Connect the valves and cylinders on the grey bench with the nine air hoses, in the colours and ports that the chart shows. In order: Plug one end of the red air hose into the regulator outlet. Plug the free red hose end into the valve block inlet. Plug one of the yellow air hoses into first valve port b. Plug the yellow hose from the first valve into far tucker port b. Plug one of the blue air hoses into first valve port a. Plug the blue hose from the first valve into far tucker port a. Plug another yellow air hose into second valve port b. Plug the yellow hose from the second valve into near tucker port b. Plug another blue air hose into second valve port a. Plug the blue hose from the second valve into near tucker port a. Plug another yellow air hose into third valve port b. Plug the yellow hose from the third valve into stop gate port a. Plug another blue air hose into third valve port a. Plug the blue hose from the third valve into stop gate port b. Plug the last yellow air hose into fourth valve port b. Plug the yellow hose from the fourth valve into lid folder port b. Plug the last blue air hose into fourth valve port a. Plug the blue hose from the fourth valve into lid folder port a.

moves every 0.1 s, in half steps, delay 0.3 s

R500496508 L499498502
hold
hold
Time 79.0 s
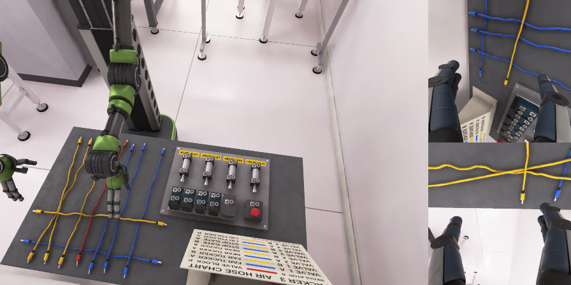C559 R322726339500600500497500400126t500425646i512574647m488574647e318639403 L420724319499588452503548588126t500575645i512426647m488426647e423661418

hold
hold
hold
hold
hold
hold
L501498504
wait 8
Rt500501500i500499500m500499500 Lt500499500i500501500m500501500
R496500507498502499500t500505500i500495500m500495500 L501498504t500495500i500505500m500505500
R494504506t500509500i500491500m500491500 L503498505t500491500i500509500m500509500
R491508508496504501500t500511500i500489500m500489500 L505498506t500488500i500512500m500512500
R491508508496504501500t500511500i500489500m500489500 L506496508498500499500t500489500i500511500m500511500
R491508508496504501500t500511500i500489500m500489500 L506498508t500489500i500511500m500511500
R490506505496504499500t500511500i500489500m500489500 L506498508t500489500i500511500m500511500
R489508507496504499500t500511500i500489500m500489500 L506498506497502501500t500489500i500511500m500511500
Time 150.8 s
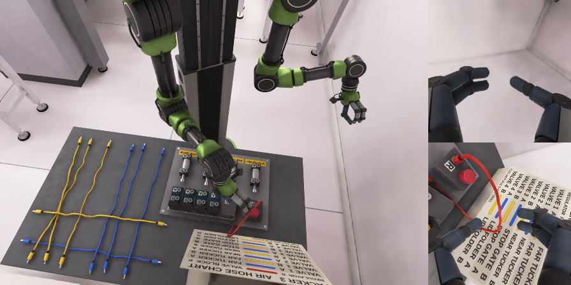C559 R531713309554567450549426454054t500464634i512535635m488535635e465686399 L654707400518547414503588548031t500524629i512476630m488476630e560686445

R535542467
R524530478
hold
hold
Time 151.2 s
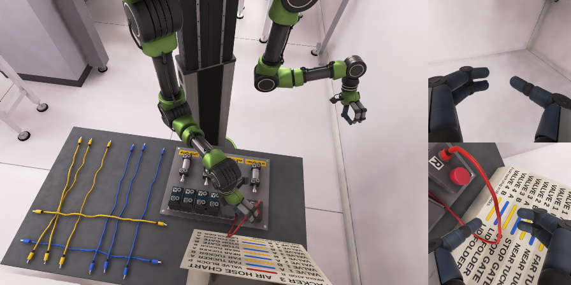C559 R537721303554567450549426454054t500464634i512535635m488535635e469685393 L654707399518547414503588548031t500524629i512476630m488476630e560686445

Rt500504496i500496496m500496496
Rt500504499i500499500m500499500
Rt500506498i500496499m500496499
Rt500502498i500498498m500498498
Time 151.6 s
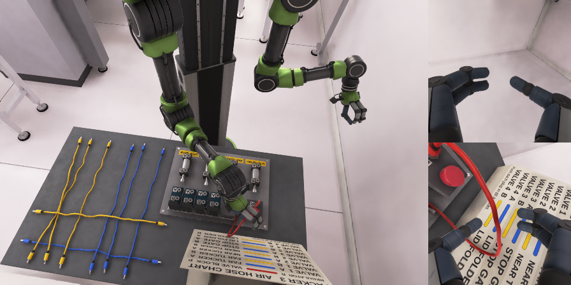C559 R540724300554567450549426454054t500464633i512535634m488535635e470685392 L654707399518547414503588548031t500524629i512476630m488476630e560686445

Rt500502498i500496497m500496497
R499498502t500502499
Rt500505499i500495499m500497499
Rt500504498i500497499m500497499
Rt500510495i500492497m500492497
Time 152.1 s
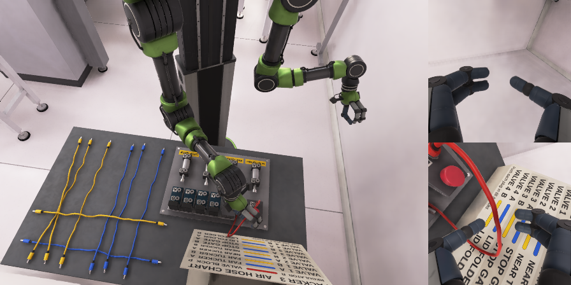C559 R539724301554567450549426454043t500470630i512529631m488530631e470685392 L654707399518547414503588548031t500524629i512476630m488476630e560686445

Rt500502500i500499500m500499500
Rt500506498i500496499m500496499
Rt500497503i500501502m500500502
Rt500502502i500497501m500497501
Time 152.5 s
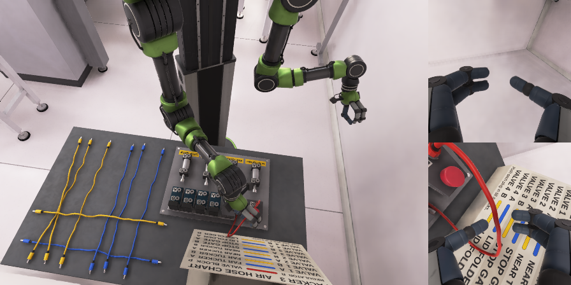C559 R540724301554567450549426454030t500477627i512524629m488524629e470685392 L654707400518547414503588548031t500524629i512476630m488476630e560686445

Rt500502502i500491501m500490501
Rt500504500i500495500m500493500
Rt500505500i500495500
Rt500505500i500496500m500496500
Rt500501500i500499500m500499500
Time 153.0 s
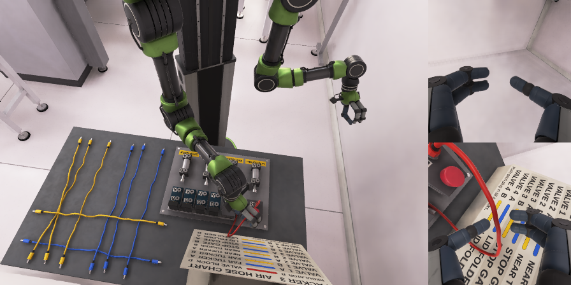C559 R540724301554567450549426454024t500479629i512519631m488520631e470685392 L654707400518547414503588548031t500524629i512476630m488476630e560686445

Rt500504497i500496498m500495498
Rt500502499i500499499m500499499
Rt500505498i500496499m500496499
Rt500503502i500496501m500496501
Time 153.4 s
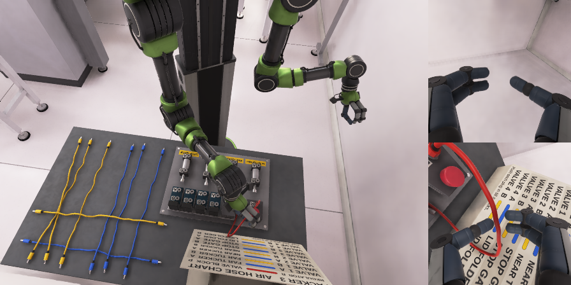C559 R540724301554567450549426454016t500483629i512516630m488515630e470685392 L654707400518547414503588548031t500524629i512476630m488476630e560686445

Rt500503502
Rt500503502i500496501m500496501
Rt500504501i500496501m500495501
Rt500505500i500495500m500495500
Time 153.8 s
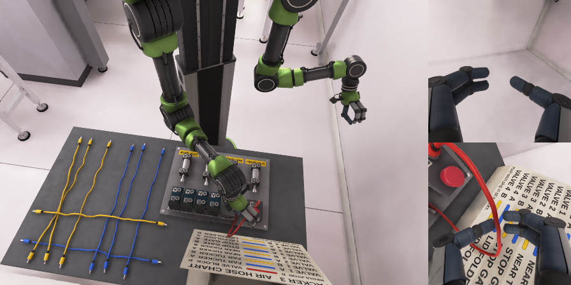C559 R540724301554567450549426454007t500487629i512512630m488511630e470685392 L654707400518547414503588548031t500524629i512476630m488476630e560686445

Rt500505500i500495500m500495500
Rt500504498i500497499m500497499
Rt500509494i500493496m500493496
Rt500513490i500489493m500489493
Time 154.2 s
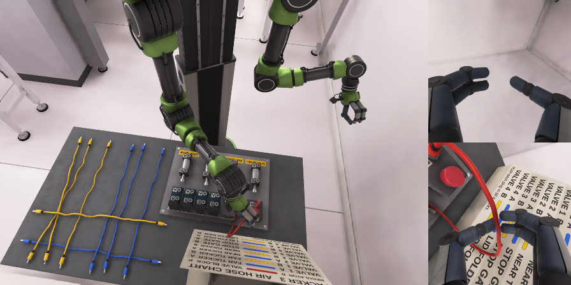C559 R540724301554567450549426454000t500492630i512507631m488506631e470685392 L654707400518547414503588548031t500524629i512476630m488476630e560686445

Rt500513490i500489493m500489493
Rm500490494
R496496501498502499500t500510493i500492495m500491495
R482486503497512497500t500509494i500492496
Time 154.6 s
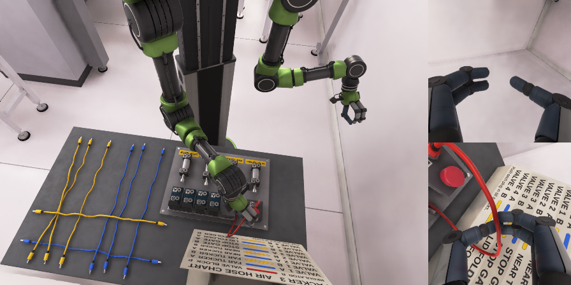C559 R540724301554567450549426454000t500498626i512502628m488502628e470685392 L654707400518547414503588548031t500524629i512476630m488476630e560686445

R466472502495522496500t500510494m500491495
R451462503494532494500t500510493
R442458503492538493500i500491495
R437460506492538493500m500490494
R434464504492538493500t500511492
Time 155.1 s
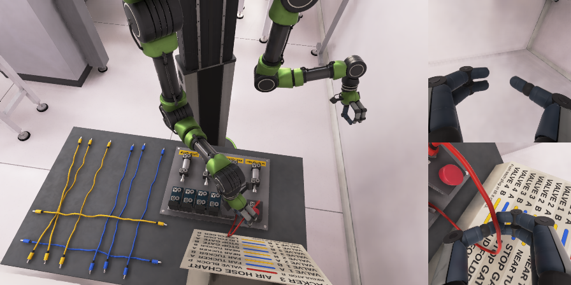C559 R537722301551566445545425452000t500498626i512502629m488501629e468686395 L654707399518547414503588548031t500524629i512476630m488476630e560686445

R431470506493534496500
R429476505493532496500
R427482505494528498500
R425488504496524499500
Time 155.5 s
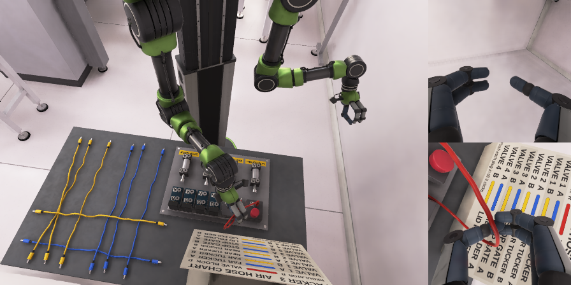C559 R527715301541561432531421447000t500498626i512502629m488501629e464686401 L654707400518547414503588548031t500524629i512476630m488476630e560686445

R424494501498520499500
R425500500500518500500
R423506497504514501500
R424510495506510502500
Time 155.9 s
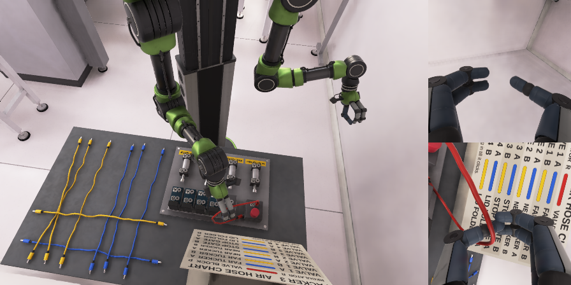C559 R515713301530559425522419446000t500499626i512502629m488501629e461686407 L654707400518547414503588548031t500524629i512476630m488476630e560686445

R422514495508506502500
R423514493508506502500
R421516490508504502500i500491494
R428516490506504502500
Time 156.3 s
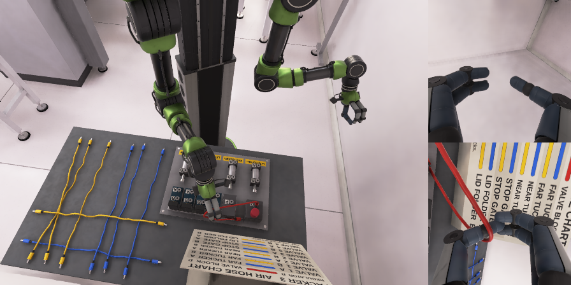C559 R504714301525560424518420443000t500498626i512502629m488501629e460686410 L654707400518547414502588548031t500524629i512476630m488476630e560686445

R449514495
hold
R492500500502500501500
hold
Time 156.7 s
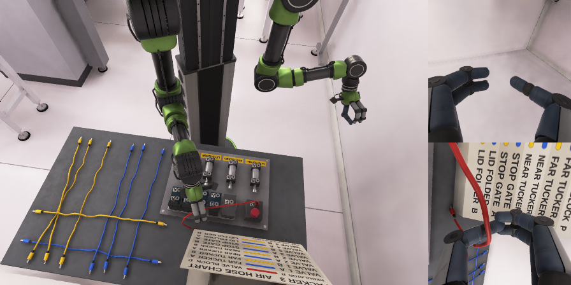C559 R492717299522563426517422439000t500499626i512502629m488501629e461686411 L654706399518547414503588548031t500524629i512476630m488476630e560686445

R499498502
hold
hold
hold
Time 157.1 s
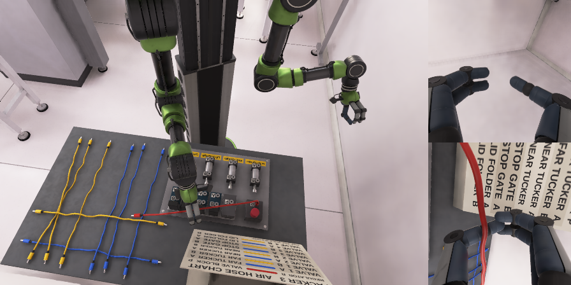C559 R490717299521564426517423438000t500499626i512502629m488501629e461686411 L654707399518547414503588548031t500524629i512476630m488476630e560686445

hold
hold
hold
hold
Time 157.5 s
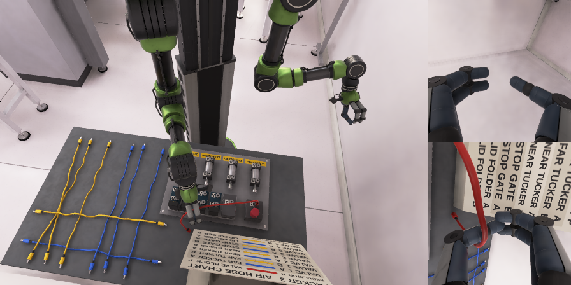C559 R490718299521564426517423438000t500499626i512502629m488501629e461686411 L654707399518547414503588548031t500524629i512476630m488476630e560686445

hold
hold
hold
hold
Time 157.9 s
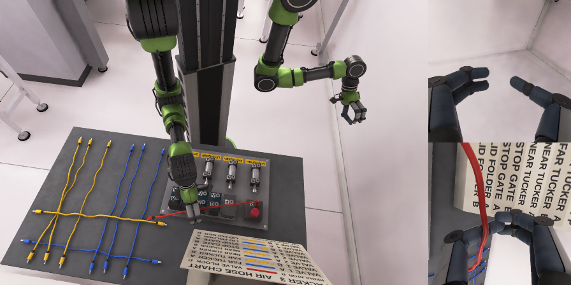C559 R490718299521564426517423438000t500499626i512502629m488501629e461686411 L654707399518547414503588548031t500524629i512476630m488476630e560686445

hold
hold
hold
hold
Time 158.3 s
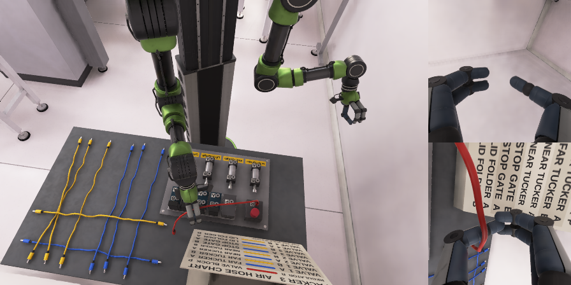C559 R490718299521564426517423438000t500499626i512502629m488501629e461686411 L654707399518547414503588548031t500524629i512476630m488476630e560686445

hold
hold
hold
hold
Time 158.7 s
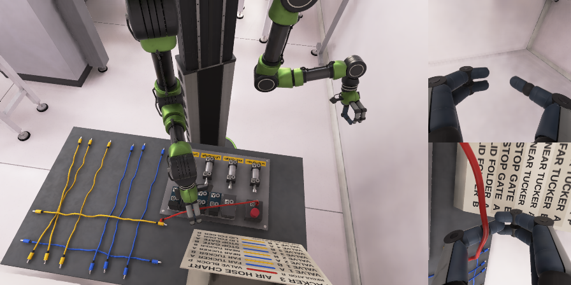C559 R490718299521564426517423438000t500499626i512502629m488501629e461686411 L654707399518547414503588548031t500524629i512476630m488476630e560686445

hold
hold
hold
hold
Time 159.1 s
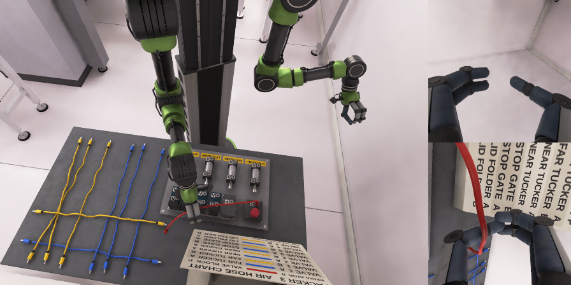C559 R490718299521564426517423438000t500499626i512502629m488501629e461686411 L654707399518547414503588548031t500524629i512476630m488476630e560686445

hold
hold
hold
hold
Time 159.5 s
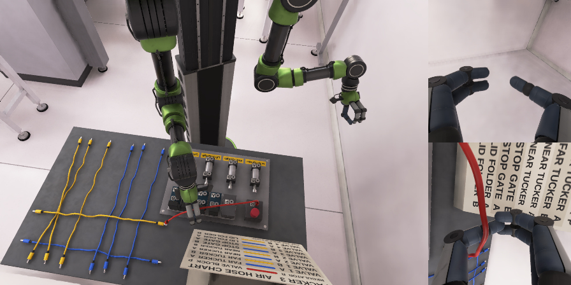C559 R490718299521564426517423438000t500499626i512502629m488501629e461686411 L654707399518547414503588548031t500524629i512476630m488476630e560686445

hold
hold
hold
hold
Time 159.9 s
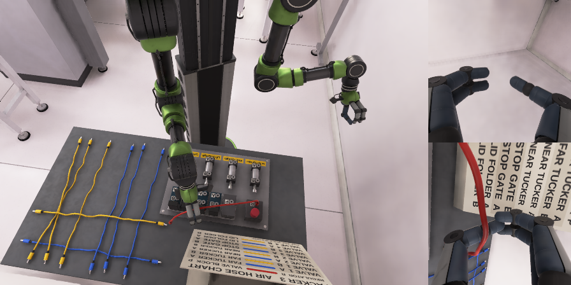C559 R490718299521564426517423438000t500499626i512502629m488501629e461686411 L654707399518547414503588548031t500524629i512476630m488476630e560686445

hold
hold
hold
hold
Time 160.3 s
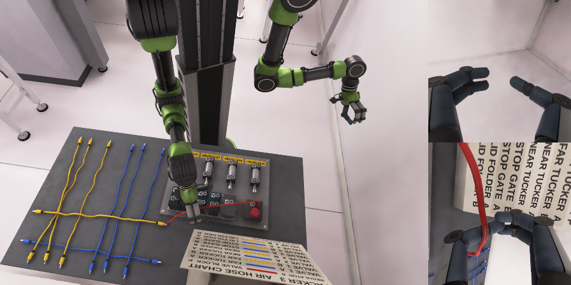C559 R490718299521564426517423438000t500499626i512502629m488501629e461686411 L654707399518547414503588548031t500524629i512476630m488476630e560686445

hold
hold
hold
hold
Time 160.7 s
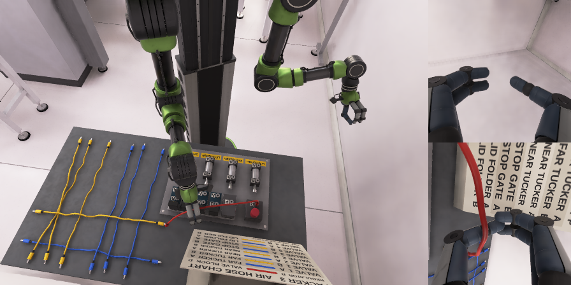C559 R490718299521564426517423438000t500499626i512502629m488501629e461686411 L654707399518547414503588548031t500524629i512476630m488476630e560686445

hold
hold
hold
hold
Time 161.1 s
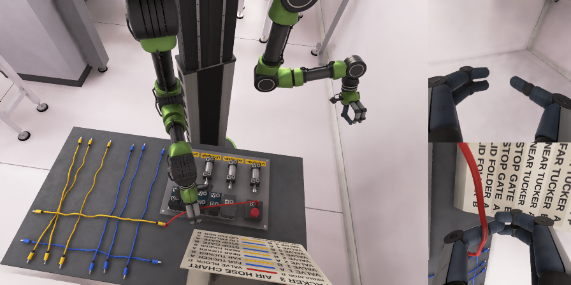C559 R490718299521564426517423438000t500499626i512502629m488501629e461686411 L654707399518547414503588548031t500524629i512476630m488476630e560686445

hold
hold
hold
hold
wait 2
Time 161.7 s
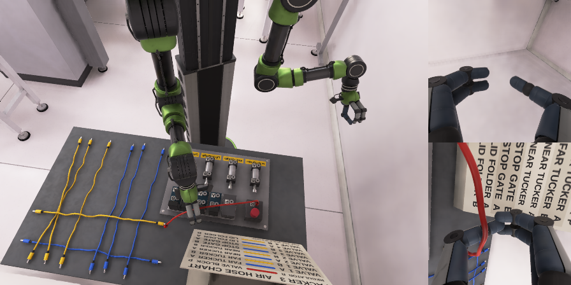C559 R490718299521564426517423438000t500499626i512502629m488501629e461686411 L654707399518547414503588548031t500524629i512476630m488476630e560686445

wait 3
R478504495502498501500
R459508489506498502500
R441512482508498502500
R435516480508498502500
R433520481510496503500
R434524482510496503500
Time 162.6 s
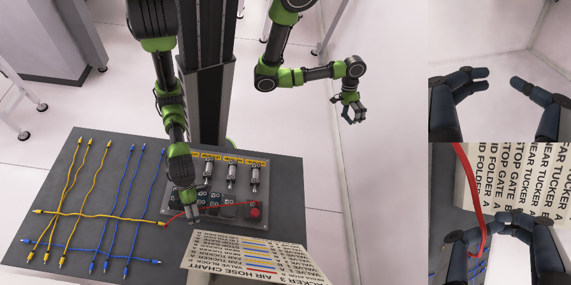C559 R487718298522565427518424437000t500499626i512502629m488501629e462686410 L654707400518547414503588548031t500524629i512476630m488476630e560686445

R438530483511496504500
R444536485513496504500
R450544485515496507500
R454550486517496507500
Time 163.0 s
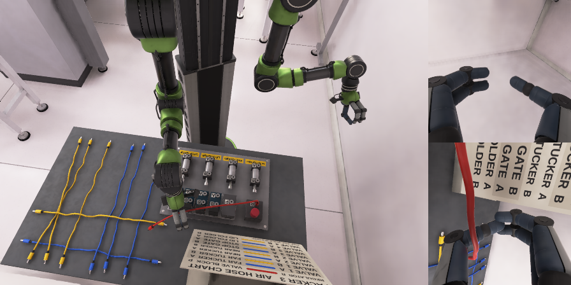C559 R477722294522569431521428434000t500499626i512502629m488501629e463686405 L654707399518547414503588548031t500524629i512476630m488476630e560686445

R460554487518496508500
R467558492521496507500
R473562494521498507500
R479564493521498507500
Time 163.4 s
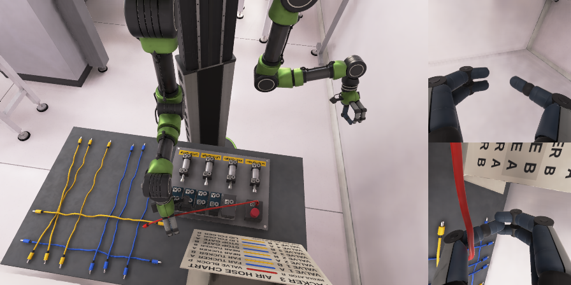C559 R469729292521575438524434429000t500499626i512502629m488501629e463686399 L654707399518547414503588548031t500524629i512476630m488476630e560686445

R485566495522498509500
R489566496522496509500
R492566500522496509500
R493568502522496509500
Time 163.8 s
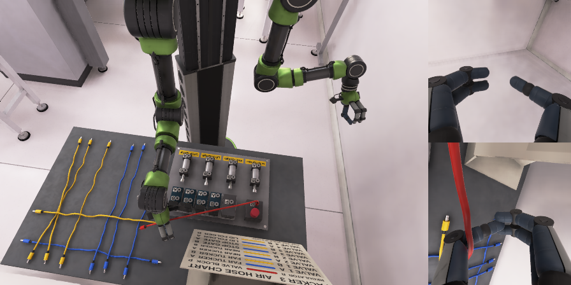C559 R465740290519583447528444422000t500499626i512502629m488501629e463685391 L654707399518547414503588548031t500524629i512476630m488476630e560686445

R497566503522496509500
R499568504522496509500
R501566504522496509500
R501560504520498508500
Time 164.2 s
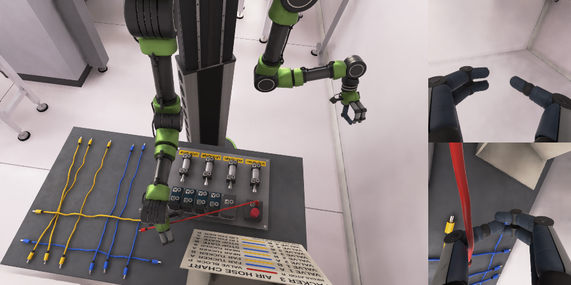C559 R463751290516589458532455416000t500499626i512502629m488501629e463684383 L654707399518547414503588548031t500524629i512476630m488476630e560686445

R501542504t500504496i500497497m500497497
Rt500492501i500508500m500508500
Rt500484503i500514502m500516502
Rt500484503i500515502
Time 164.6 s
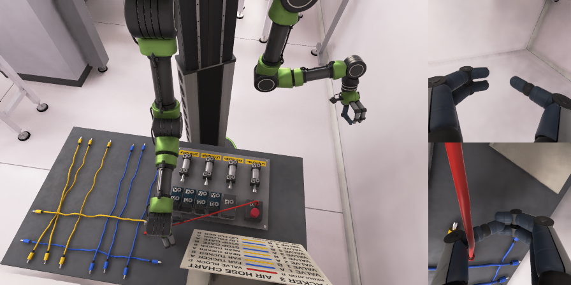C559 R463762291512595470535467412000t500499626i512502629m488501629e463682375 L654707399518547414503588548031t500524629i512476630m488476630e560686445

Rt500488503m500512502
hold
hold
Rt500496500i500504500m500504500
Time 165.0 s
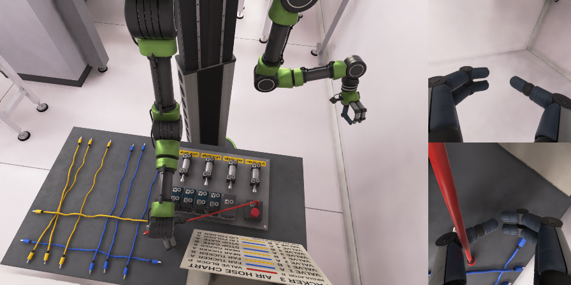C559 R463764291511595471536469412013t500484629i512514630m488514631e463682375 L654706400518547414503588548031t500524629i512476630m488476630e560686445

Rt500488500i500512500m500511500
Rt500487500i500513500m500512500
hold
hold
